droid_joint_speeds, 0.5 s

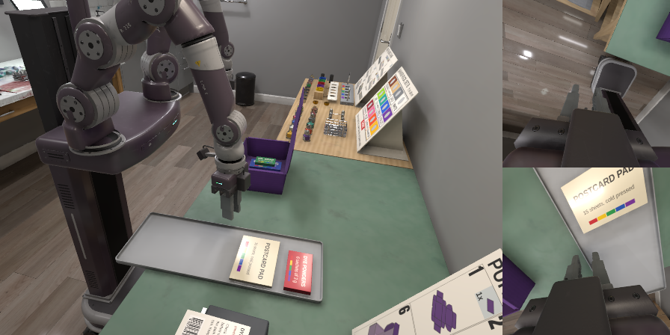R joints 3 29 16 113 -1 19 14, 413 -209 74, 4 -1 -100, -27 -96 0, 24. L joints 46 8 18 134 1 19 -42, 232 365 125, 0 0 -100, 8 -100 0, 28. Torso joints 687. Base. Camera 563 -820 574, -15 85 -51, 98 20 5

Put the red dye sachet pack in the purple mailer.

[0.08, 0.22, -0.14, -0.45, -0.24, 0.28, 1.10, 0.16, 0.00, 0.00, 0.00, 0.00, 0.00, 0.00, 0.00, 0.70, 0.000, 0.000, 0.000, 0.000]
